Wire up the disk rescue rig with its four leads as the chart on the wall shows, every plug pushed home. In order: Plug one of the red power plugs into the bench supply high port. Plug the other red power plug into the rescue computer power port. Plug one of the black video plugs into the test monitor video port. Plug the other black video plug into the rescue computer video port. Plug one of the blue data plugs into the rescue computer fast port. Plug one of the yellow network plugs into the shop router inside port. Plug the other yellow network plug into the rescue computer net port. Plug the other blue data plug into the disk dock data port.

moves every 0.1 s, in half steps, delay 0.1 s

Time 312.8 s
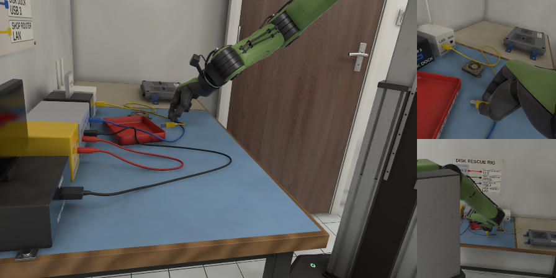C519 R479556463459589483459499591001t516535623i516559625m506544573r490540566e556489500

Rt500502500i500497499m500500501r500501500
Rt501508497i500492497m500500499r500500499
Rt499493503i495508503m500500502r500500501
Rt500492503i498508503r500500501
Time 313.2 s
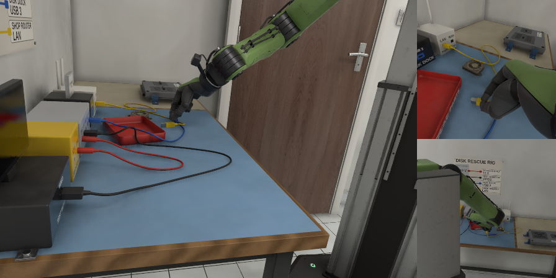C519 R479556462459589482459500591000t516541622i517552623m506544573r490540565e556490500

R500504504t500492502
R497510512t500496501r500500501
R496514513501500498500
R497512507
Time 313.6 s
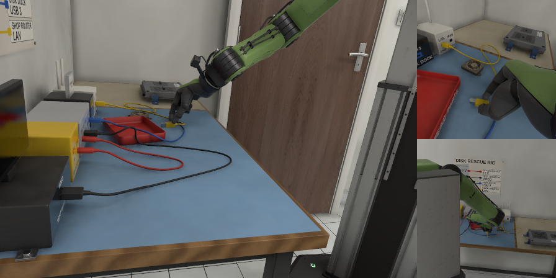C519 R479558464459590482459499591004t515533624i516560626m506544574r490540566e556490500

R499508502
hold
Ri499500500
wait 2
R501492498i500500499
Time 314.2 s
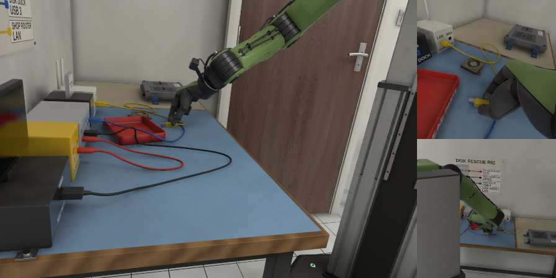C519 R479559465460590482459500591004t515533625i515561626m506544574r490540566e556490500

R501484494501500503500
R503486490
R505494489498500499500
R504504491
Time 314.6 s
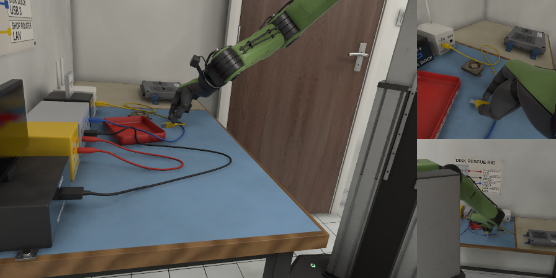C519 R479557464459590483459499591004t515533625i516560625m506544574r490540566e556490500

R502508496i500500501
R500508500
R500508500501500498500
hold
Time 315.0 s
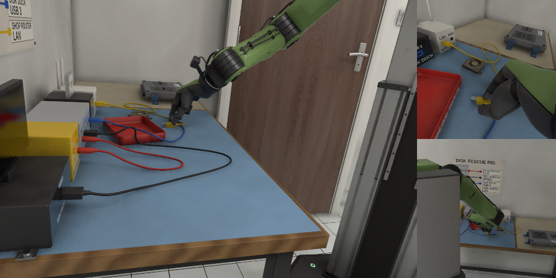C519 R479558463460590482459500591004t515533625i516560626m506544574r490540566e556491499

hold
R500506500498500499500
Ri499501500
hold
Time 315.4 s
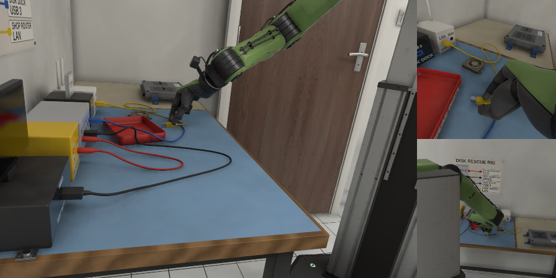C519 R480558463460590482459500591004t515533625i516560626m506544574r490540566e556491499

hold
R498506504500500500500
R497506507
R496506509
R496506509i499503500
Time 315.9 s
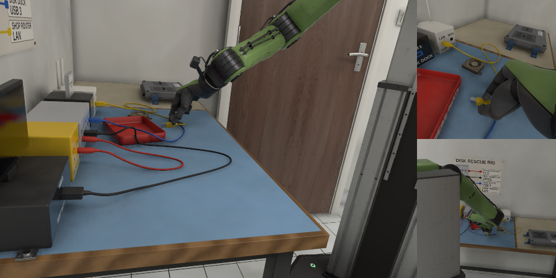C519 R479558463459590482459500591003t515533625i516558625m506544574r490540566e556490500

R493506510500500500500i499505501
R493506510
R494508508i499506502
R497506507i500502501
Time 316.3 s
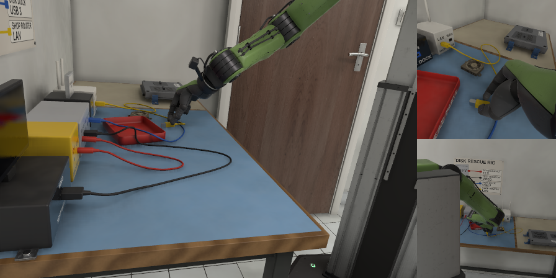C519 R478559465459589482459500591005t515533625i515562626m506544574r490540566e556490500

R498502504i500499500
hold
hold
hold
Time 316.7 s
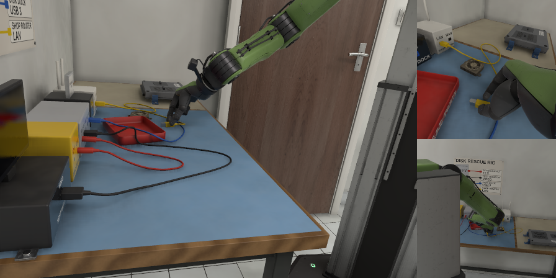C519 R478559466459589482459500591005t515533625i515561626m506544574r490540566e556490500

R503488499502500501500
R505480498
R508482488
R511492481498500499500
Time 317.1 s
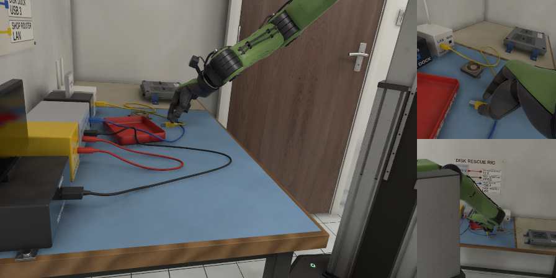C519 R478557465458589483459498591004t515533625i515561626m506544574r490540566e556489501

R507502486
R503508495499500497500
R500510500
R500510500
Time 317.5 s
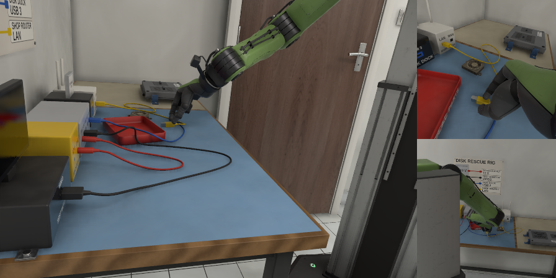C519 R479557463460590482459500591004t515533625i515561626m506544574r490540566e556490500

R498506504
R497506507
R495506511
R495506511
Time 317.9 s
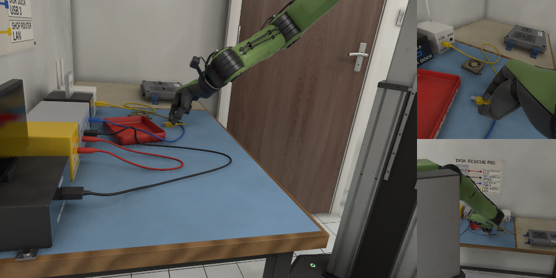C519 R479558464459590482459500591003t515533625i516558625m506544574r490540566e556490500

R493508510500500500500
R493510510i499505501
R493512510i499507502
R493514510
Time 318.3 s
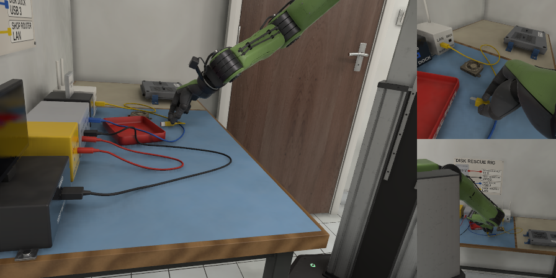C519 R478558466459589483459499591003t515533625i516558625m506544574r490540566e556490500

R495512506
R498506504i500500499
R500504504i500498500
R499504506i500498500
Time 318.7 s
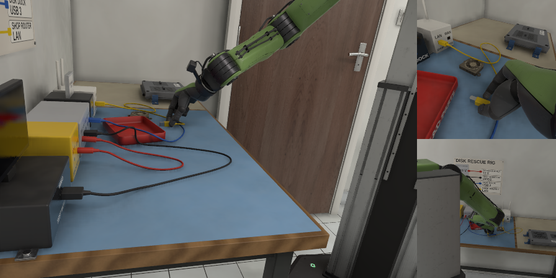C519 R477561467459590482459500591005t515533625i515562626m506544574r490540566e556490500

R497504505i500499500
R497502505
hold
hold
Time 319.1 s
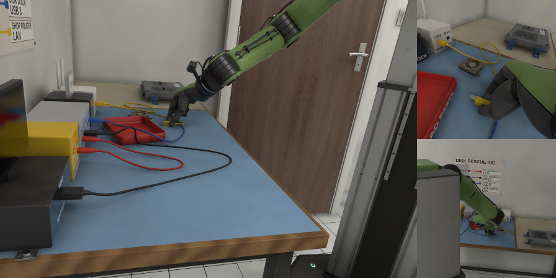C519 R477561468459589482459500591005t516532625i516560626m506544574r490540566e556490500

hold
R499502502t499506500i500495500
R500500500
Rt500506500i501494500
R499502502t500505498i501495498
Rt500511496i502489496m500500497r500500498
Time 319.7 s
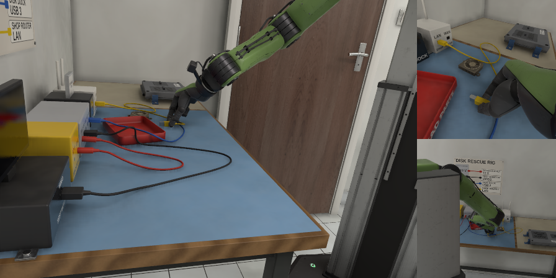C519 R477561467459589482459500591002t516534626i516558626m506544574r490540566e556490500

Rt501518493i503483493r500500497
Rt501519493i503483493m500500497
R500494504t501520493i503483493m500500497r500500497
R500482509500502504500t501519493m500500497r500500497
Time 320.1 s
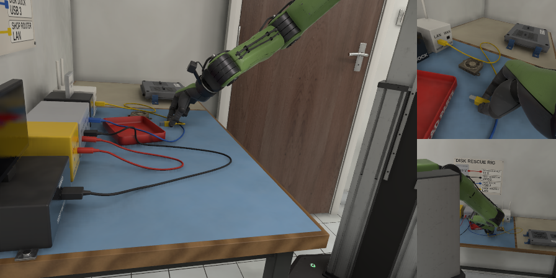C519 R477561467459590482459500591000t516535625i516557626m506544572r490540563e556490500

R501472516497500510500t501516495i502485495m500500497
R504468529498496513500t501511497i501490497m500500497r500500497
R504472542499492511500t501509497i501492497m500500497
R505480549500490509500m500500497r500501497
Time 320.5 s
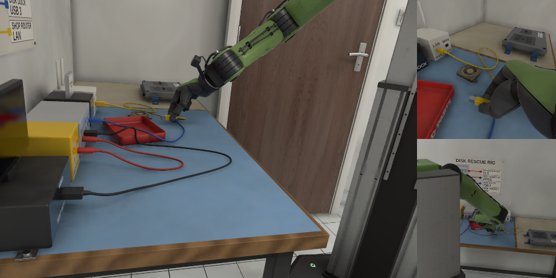C519 R478555472453586481458497591000t515535625i516557626m506544567r490540560e555481509

R506486552505488504500m500500497
R506490552508490502500
R508492553512492499500m500501498r500501499
R508492553514494498500
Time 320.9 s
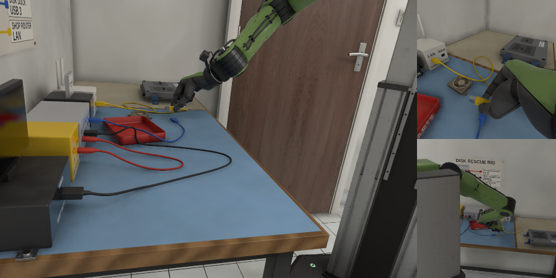C519 R479552483452586480451493587001t515535624i516558626m506544564r490541557e552469516

R508494548514494498500
R507496537512496497500
R505498522
R502498510503500499500
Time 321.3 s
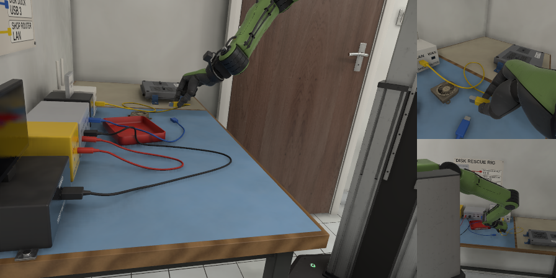C519 R480551492454588486448486584001t515535624i516558626m506545563r490542557e550464518

hold
hold
hold
R489490490504488497500
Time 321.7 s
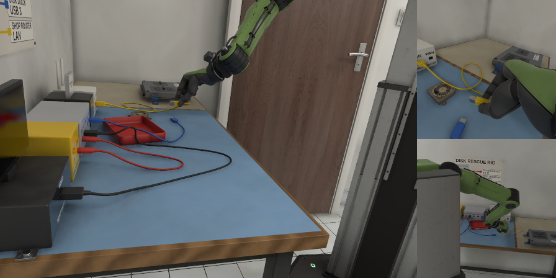C519 R480551493454588487448485584001t515535624i516558626m506545563r490542557e550463518

R477482478506476496500
R472482466508464493500
R473488460508456488500
R476494457507452486500t502509498
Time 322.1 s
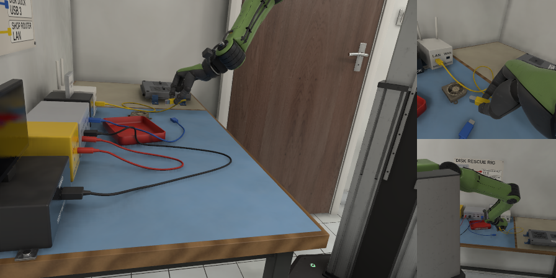C519 R476548488461590483432484571001t515535624i516558626m506545563r490542557e546458517

R481498457502454486500
R484500459501454485500i501490497r500501500
R487500458501452485500i501491497
R490500460500452487500t501511497i502489497r500501499
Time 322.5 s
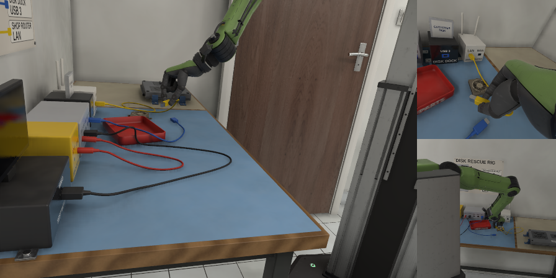C519 R473548479479594474410492543001t516535625i516558626m506545563r490543557e540450514

R496500462498454486500t501510497i502490497
R503500466494454484500t501512496i502488496
R512500470492454485500t501510497i501490497
R521502475489454486500
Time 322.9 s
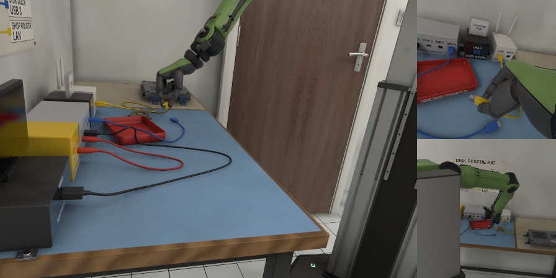C519 R473548471499595468401503510001t516536625i516558626m506545563r490543556e536446511

R530500479486454487500t501508498i502491497
R540500486484454488500t501509497i502490496
R549502490482456491500
R558510499480460495500t501510497
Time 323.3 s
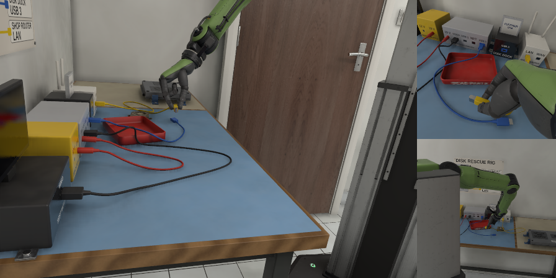C519 R481548467520590462404511476001t516535625i516557626m506545563r490543556e537447512

R568518506479464499500t501509497i501491497r500500501
R568532515482476505500
R562544519488488507500
R542544509494500508500
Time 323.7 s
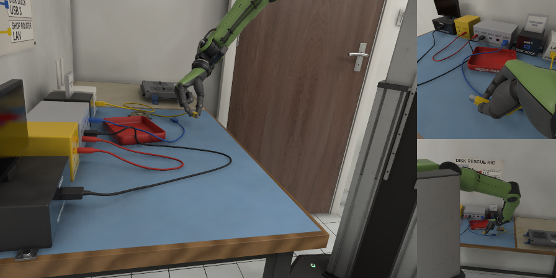C519 R495554468528585456411505454001t516535625i516558626m506545563r490543557e545456517

R520538501499508511500
R504526495501508507500
R501516498502504505500
R500506500501502503500
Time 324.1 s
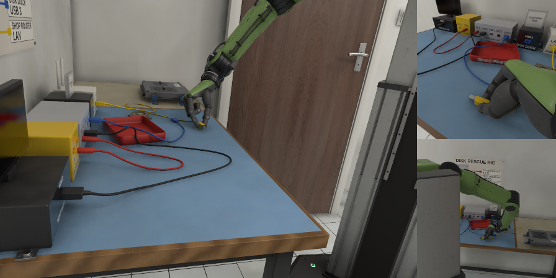C519 R499561468521586454410499457001t516535624i516558626m506545563r490543557e553465519

hold
Rt500510497i501490497
Rt500509498i501491497
Rt500506498i501493498
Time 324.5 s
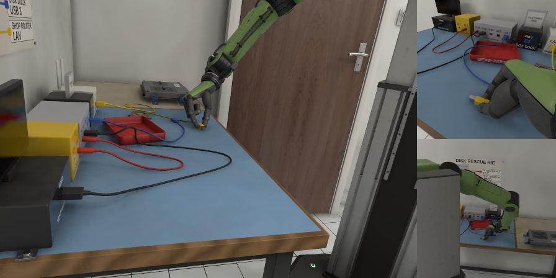C519 R499561468520586454409498458001t516535624i516558626m506545563r490543557e553466519

Rt500502499i500498499
Rt500499500i500501500
Rt500498500i500502500
Rt500496500i500503500
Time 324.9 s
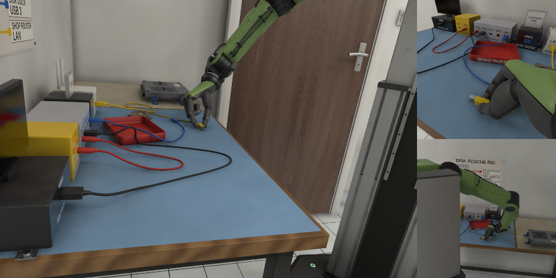C519 R498561468520586454409498458003t517534624i516559626m506545563r490543557e553466519

Rt500495500i500504500
Rt499495500i499504500m500498503r500498504
Rt498495500m500499503r500497506
Rm500499507r500498507
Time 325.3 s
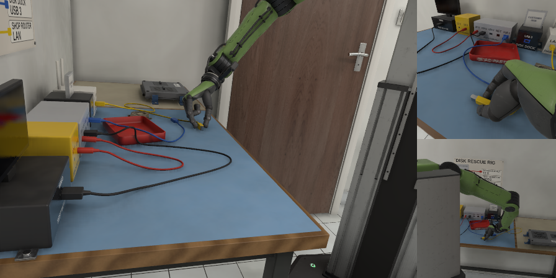C519 R499561469520586454409498458008t517531624i516563626m507544565r490542559e553466519

Rt498497501m500500504r500499505
Rt498498501i500501500r500500503
Rm500500502r500500502
Rt497498500
R500498500m500500502
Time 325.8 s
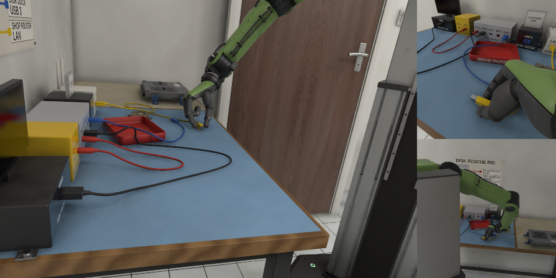C519 R498561469520586454409498458010t516529625i515564626m507543570r490541566e553466519

R498482499498494495500m500500502
R498468499498490490500m500500502
R498474499500492491500t501501500m500500502
R501488498t502502500m499500502
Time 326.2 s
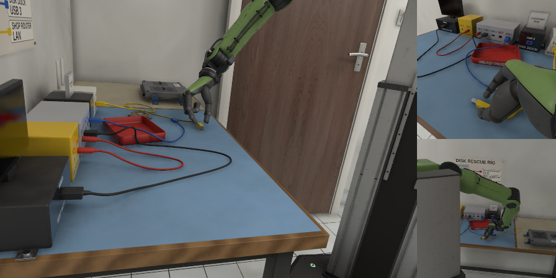C519 R498557469526585454411502454011t513527624i515564626m507543573r490541566e550462519

hold
hold
R496500500496504500500t500504500i500495500
R490502497493508501500t500506499i500494499
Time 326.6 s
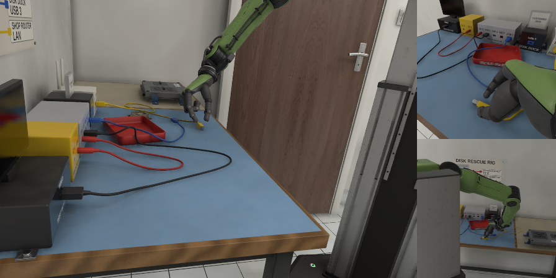C519 R498556468527585454412503453009t515529624i515564626m506543574r490541566e549460519

R488504497493510501500t502519494i503481493m500500498r500500498
R491504496494508499500t500504499i501495499m501500500r500499500
R495502497496506500500t501511496i502488496m500500498r500500498
Rt499494503i499507503m500500501r500500501
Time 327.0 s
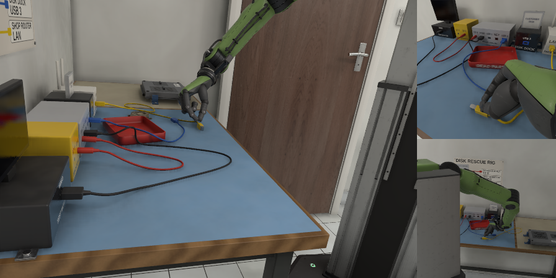C519 R496557468524582448409501459000t516540622i517553623m506543573r490540565e551464518

R500500500t500502500i500498500m500501500r500501500
Rt500494502i499507502m500500502r500500502
Rt500496501i499505501m500500501
R500500500
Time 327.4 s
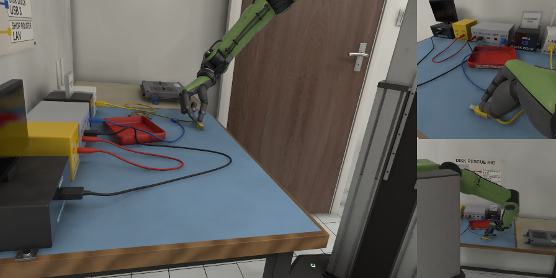C519 R496557468524582448409501459000t516537624i516555625m506544574r490541566e551464518

R500502500
R500502500502502501500
hold
R501500498500500500500
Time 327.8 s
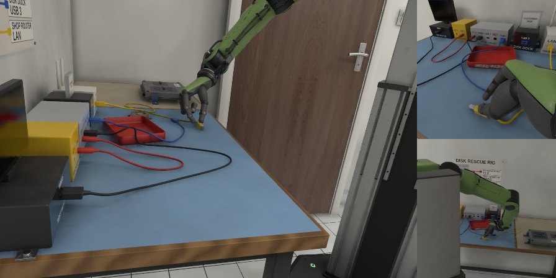C519 R496557468523582448408501460002t515534624i516559625m506544575r490540566e551464518

hold
R502500501
R502502501
R504506502
R502508501501502503500
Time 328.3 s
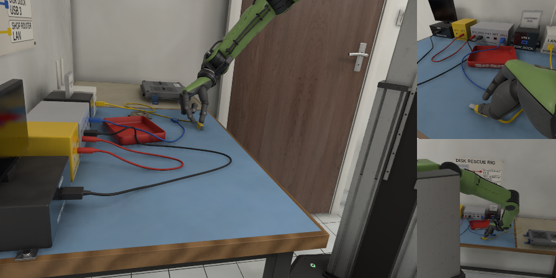C519 R496558468523582448408501460002t515534624i516559625m506544575r490540566e551464518

R502508501
Rt497499500
R501508498t496498500
hold
Rt495497501
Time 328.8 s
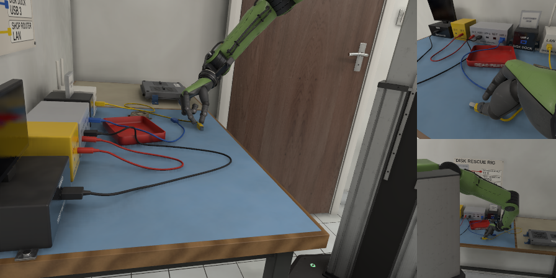C519 R496558468522583448408500461001t518536624i516559625m506544575r490540566e552465518

R501506498t494497501
R504504500
R511504501499498497500t493496501
R513504502499498497500
R512506503t493495501
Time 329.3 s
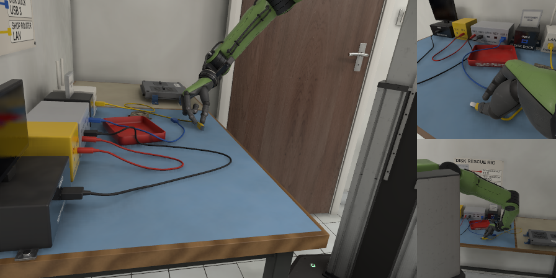C519 R498558468524582448408501460002t516534625i516559625m506544575r490540566e552465519

R509508504
R509508504t497500500
R507508503t498501499
R505508503t499503499
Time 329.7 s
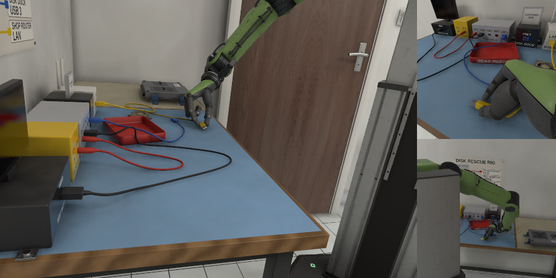C519 R499560469524582448408501460006t511531625i516559625m506544575r490540566e553466519

R505508503t502503499
R505508503502502501500t503503499
R505508503
R506506501500500500500t502503500
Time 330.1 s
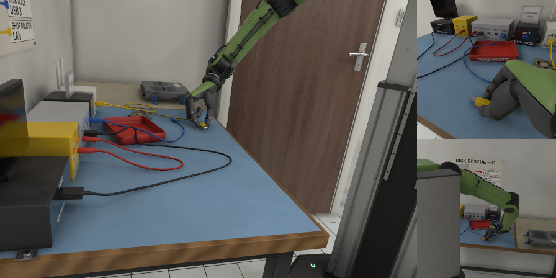C519 R500561469523582448408501461004t513533624i515561626m506544575r490540566e554467519

R507504499t501501500i500498499
R507502499500498500500t501504499i501492498m500500499r500500499
R506502496t501507498i502487496m500500497r500500497
Rt501509497i502485495
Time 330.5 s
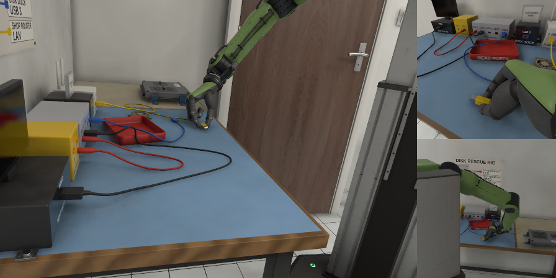C519 R501561470524582448408501460002t514535624i515561626m506544574r490540566e555467520

Rm500500497r500500497
R504502500i502488496m500500497r500500497
Rt502510497i502487496m500500497r500500497
Rt502511497i502486495m500500497r500500497
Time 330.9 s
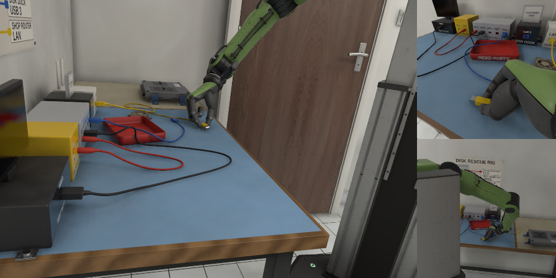C519 R501561470524582449409501459001t514536623i516560625m506544570r490540562e554467520

R503502499m500500497r500500497
Rm500500497
Rm500500497r500501497
hold
Rm500500497
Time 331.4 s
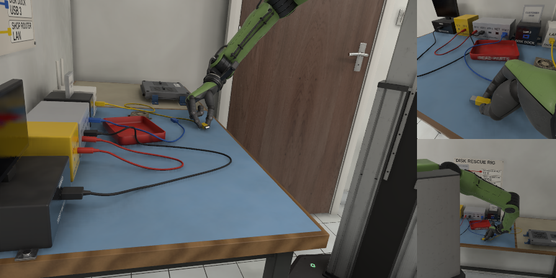C519 R501561470524582449409501460001t514536623i516560625m506544566r490541557e555467520

R503500499498500499500t502514496i503483494r500501499
R501492498499498497500t503518493i504479491m500501498r500502499
R496482498498496495500t503520493i504478491
R495474497498494495500t503518494i503482493
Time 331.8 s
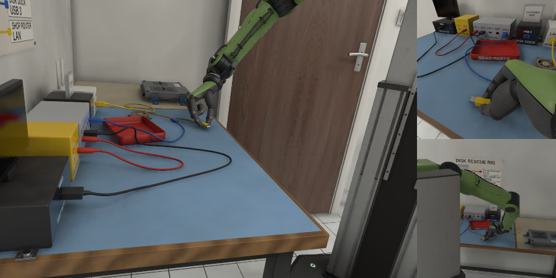C519 R501560469525582448409502459001t513535624i517558625m507545563r490543556e554466520

R495474497497494492500t504512496i501489496
R495474497496492494500t504510497i500492497
R496476500496494494500t505510497
R496484498
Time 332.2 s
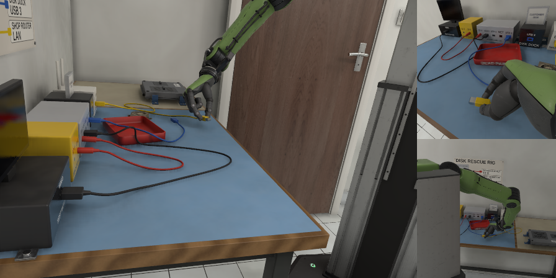C519 R500555469532579448411505454002t513534624i516558625m507545563r490543556e550461519

hold
R501498498500498500500
hold
R500500500500500500500
